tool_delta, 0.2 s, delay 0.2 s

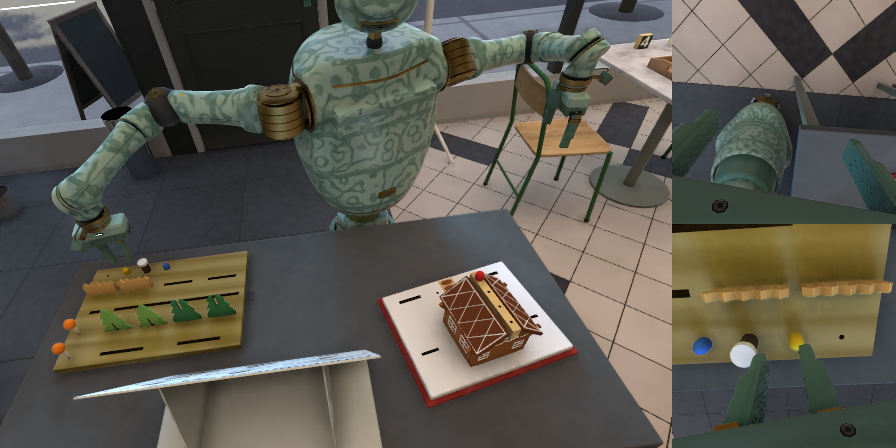R -600 698 653, 0 100 0, -96 0 -28, 28. L 550 563 913, 0 100 0, -4 0 -100, 110. Base. Camera 763, -5 69 73, 100 7 0

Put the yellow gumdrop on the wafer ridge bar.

R493512520499500500500 L500500500 B500500500
